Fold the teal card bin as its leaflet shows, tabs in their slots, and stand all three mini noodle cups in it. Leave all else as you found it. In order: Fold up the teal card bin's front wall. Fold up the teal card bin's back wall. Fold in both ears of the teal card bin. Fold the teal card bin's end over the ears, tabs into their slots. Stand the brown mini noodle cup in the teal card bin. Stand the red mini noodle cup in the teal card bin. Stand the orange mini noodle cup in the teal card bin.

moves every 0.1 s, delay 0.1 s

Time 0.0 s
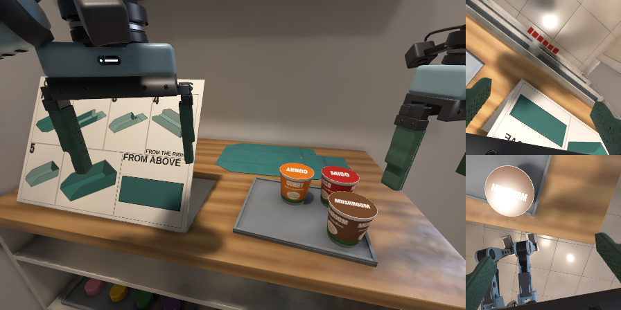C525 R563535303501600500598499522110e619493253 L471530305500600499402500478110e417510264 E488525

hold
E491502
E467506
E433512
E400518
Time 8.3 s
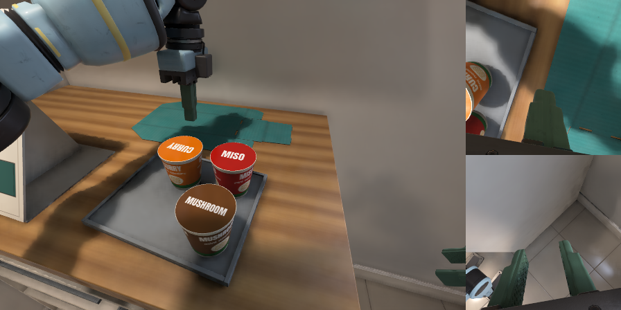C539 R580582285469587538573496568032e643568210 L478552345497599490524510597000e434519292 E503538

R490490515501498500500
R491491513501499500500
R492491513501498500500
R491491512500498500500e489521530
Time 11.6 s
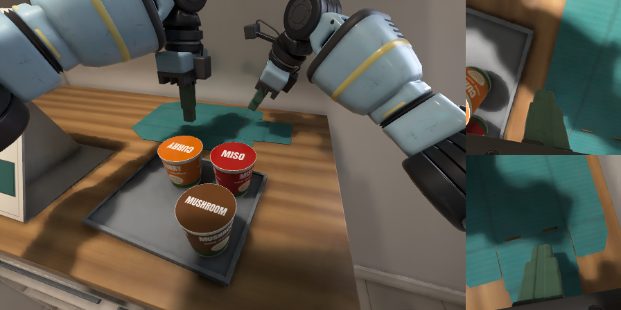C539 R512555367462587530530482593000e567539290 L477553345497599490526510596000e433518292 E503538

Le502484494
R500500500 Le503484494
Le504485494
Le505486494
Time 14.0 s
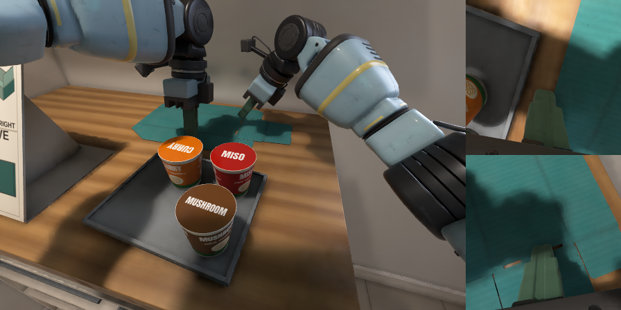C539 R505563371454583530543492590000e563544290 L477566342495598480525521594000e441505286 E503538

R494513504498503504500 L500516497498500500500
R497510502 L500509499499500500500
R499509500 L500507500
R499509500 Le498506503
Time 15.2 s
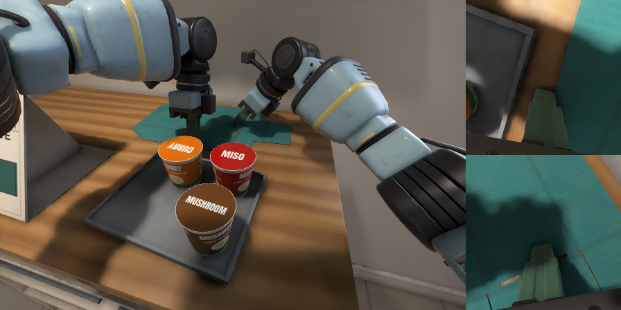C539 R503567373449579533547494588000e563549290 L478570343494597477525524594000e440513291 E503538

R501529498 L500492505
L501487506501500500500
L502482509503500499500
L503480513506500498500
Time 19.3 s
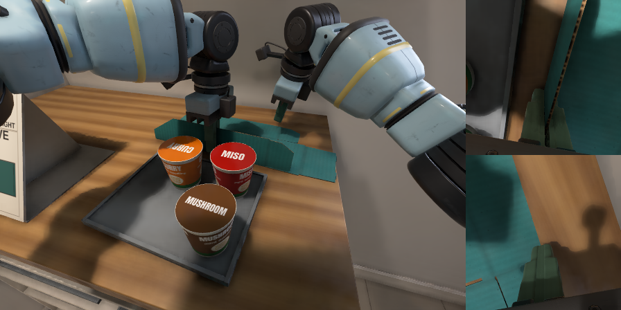C539 R530564368492596528543478587000e569538289 L489569340496599490538511592001e438511289 E503538

R509512499499500494500 L504506494
R503513499 L502509498
R500510500
R500508501 L501509500499500501500
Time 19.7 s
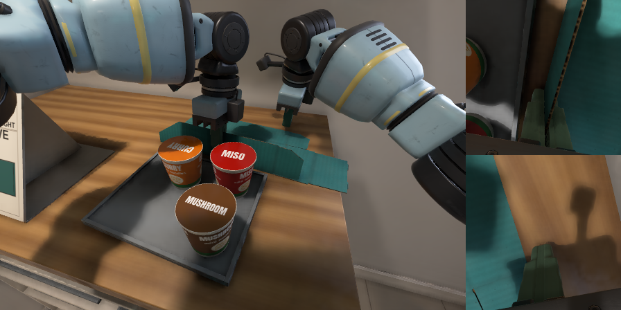C539 R536567367504596527541474588000e570539290 L492569335495599488540514590001e439511289 E503538

hold
hold
R498502498 L501513501
R496501495 L500516502
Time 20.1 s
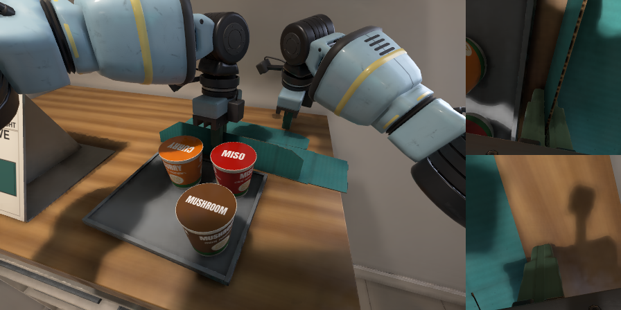C539 R536568368504596527541474587000e570540290 L492569335495599487540514590001e439511290 E503538

R496501495 L500518504e504506503
R497501497 L500520506
R498501498 L500521506
R498501498
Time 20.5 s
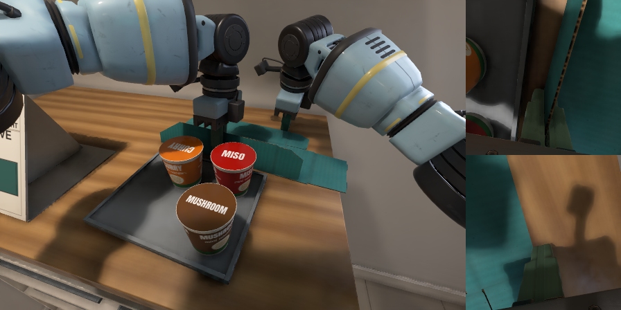C538 R534568366504596527541473587000e572541290 L492569336494599487540515590001e440512290 E503538

R498497498
R497492498
R496487497
R496483496
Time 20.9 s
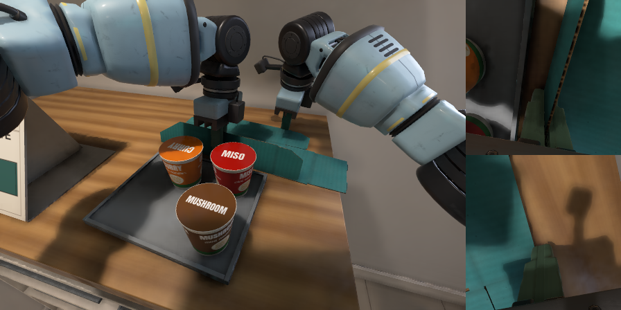C539 R534567365505596527541473587000e572540290 L492570336494599486541516590001e441512290 E503538

R497482494
R495483491
R493485487494499502500
R492490485489499505534
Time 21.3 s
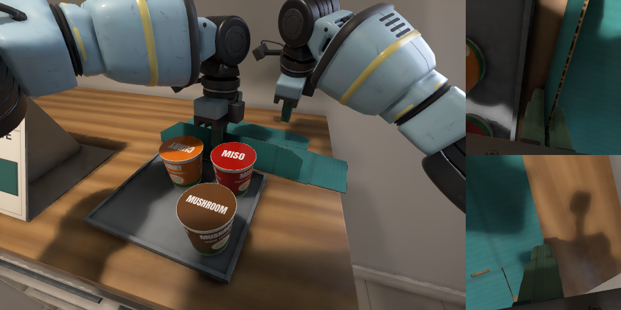C538 R532558361504596527541474587000e572537290 L492570336494599486541515590001e441512290 E503538

R491496483487500506500e494490500
R491500483487500506540e498490499
R494497488489499505540e496490499
R497495495492499503540e492491499
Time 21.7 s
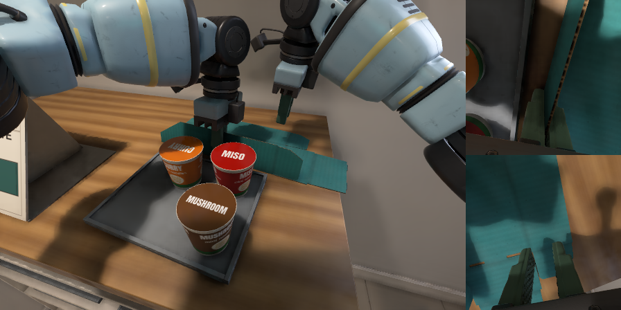C538 R528555353497599511541492591029e570533290 L492570336494599486541515590001e441512290 E503538

R498498500497500501540e496493500
R500507504500501500536e504499499
R500518503503500501500e516509500
R497527499505500502483e525518500
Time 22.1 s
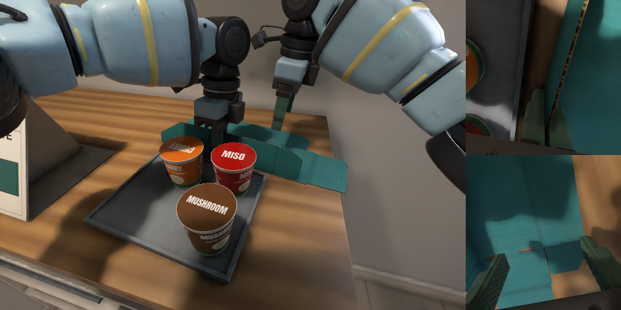C538 R527554351494600505541498591087e569530289 L492570336494599486541515590001e441512291 E503538

R493527490507500501500
R491521484509500501470
R492517487509500501500
R496517493507501500500
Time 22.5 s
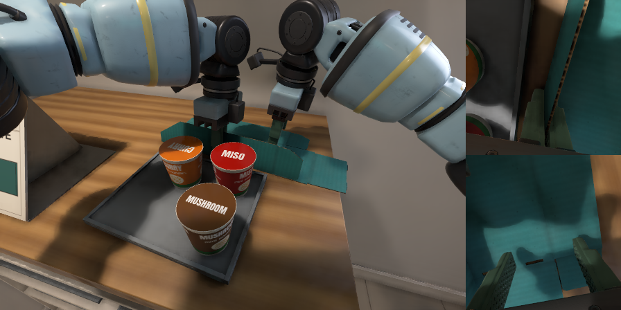C539 R525563347493599514541490591064e581539289 L492570336494599486541515590001e441512290 E503538

R498515498
R499512501501500500500
R500511502
hold
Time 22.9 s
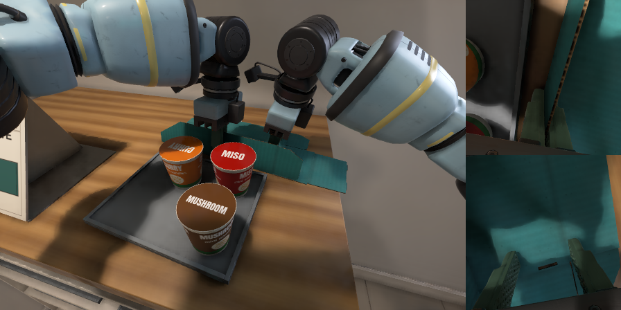C538 R524568343493597523542482589055e585543288 L492570336494599486541515590001e441512291 E503538

hold
L500511504
L500503503501500500514
L501498505501500500513
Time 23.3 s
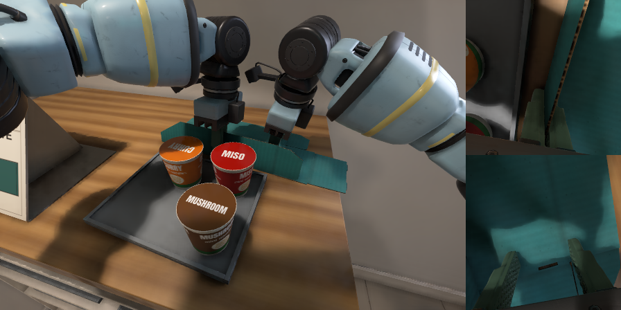C538 R524568343492597523542482589055e585543288 L492570336494599486541515590001e441512290 E503538

L503494506502500499531
L505494508
L506497509501500499539
R500510502 L508503509500500500500
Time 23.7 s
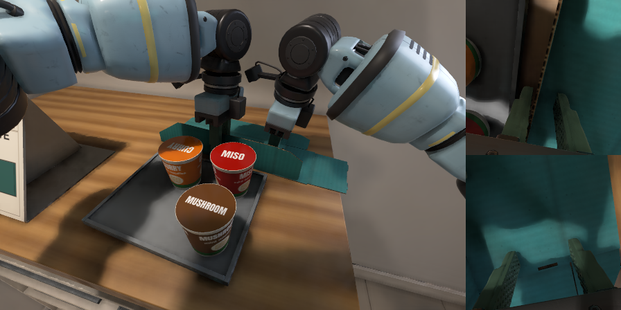C539 R523568343492597522542483589055e585543287 L493568338495599488541513590031e442512290 E503538

R500509502 L508507509
R500504501 L505511507
R501498502500500499465 L502516503
R507493516501500497500 L500512502
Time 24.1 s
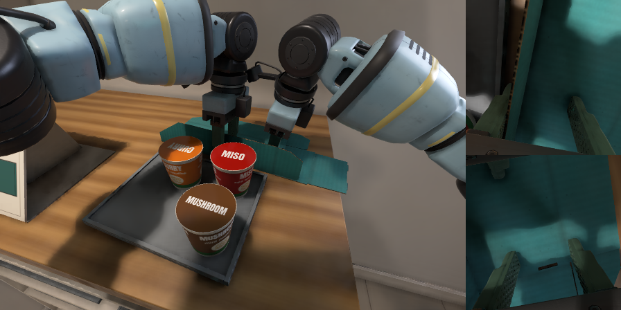C539 R523568343492597522542483589055e585542287 L496569340495599488541513590055e447515290 E503538

R514491533502501494460
R517495543502502493464
R518499545502502493500
R516505540502501494500
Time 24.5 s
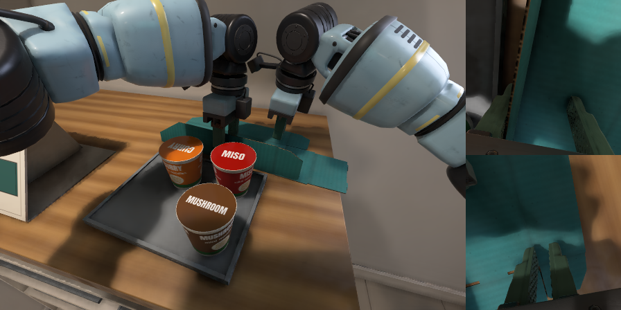C539 R528564354499597524542479588007e578538289 L496570341496599490541511590054e446515291 E503538

R513509533502501495500
R507512520
R502512507
R501509502
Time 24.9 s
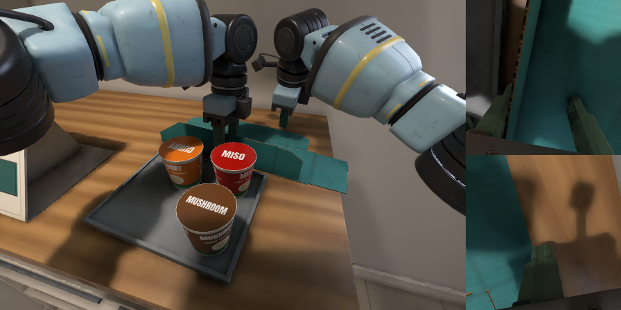C539 R533567367506596526542474587000e569535290 L496570341496599490541511590054e446515291 E503538

hold
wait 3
R500503502
R500504503
R500504504
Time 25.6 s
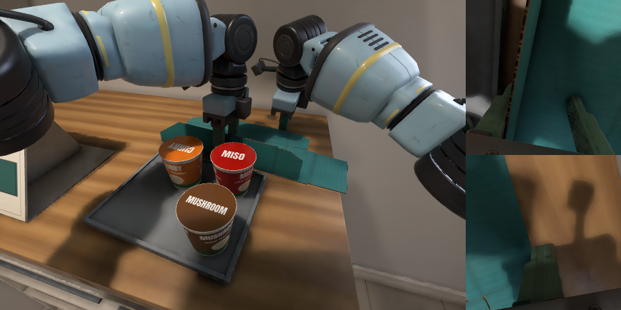C539 R533569367506596526542474587000e570537290 L496570341496599490541511590055e446515291 E503538

hold
hold
L500512501
R499503502500499500500 L499514501e502502500
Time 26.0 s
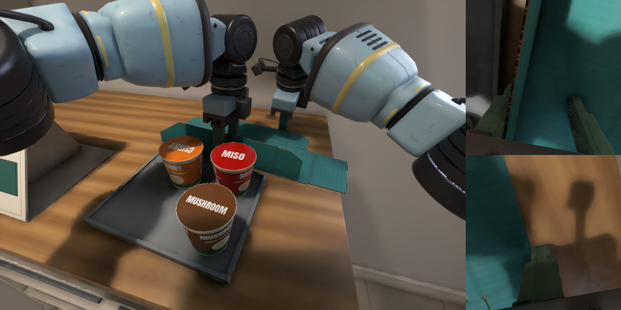C539 R533569367506596526542474587000e569537290 L496570341496599490541511590055e446515291 E503538

R498503501 L499517501e502504501
R497502500500499500500 L499520500
R497502499 L498522500
R498502499
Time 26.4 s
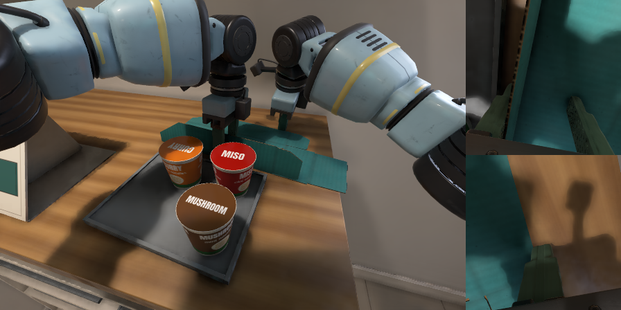C538 R533569367506596526541473587000e569537290 L496570341496600491541509591054e445514291 E503538

L498522500
R498502500
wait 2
R498498500
R498494499e500491499
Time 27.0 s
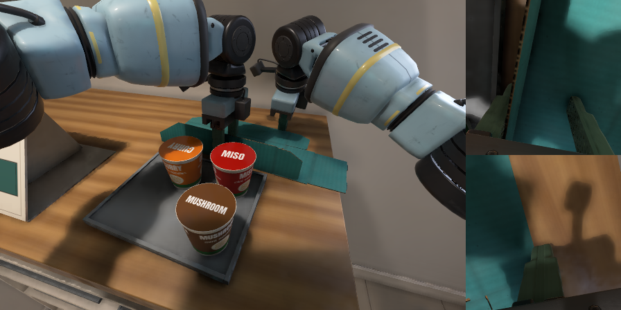C539 R533569366506596527541473587000e570537290 L496570341497600492541508591054e444513291 E503538

R497488498e498490499 L498522500
R496484496e498489499
R494481491
R491481486498499501500
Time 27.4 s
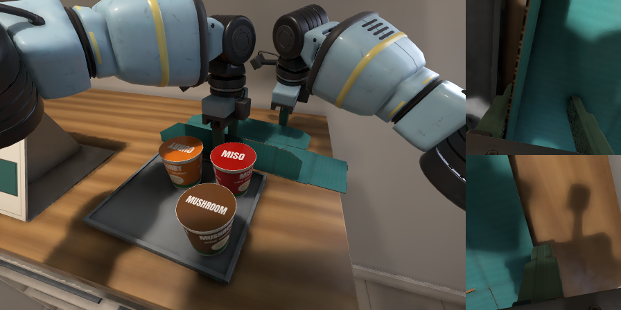C539 R532564366507596527541472587000e570533290 L496570341497600492541508591054e444513290 E503538

R490483483493499503500
R489489480488499505534
R488497479485500506500
R488504480485500506540
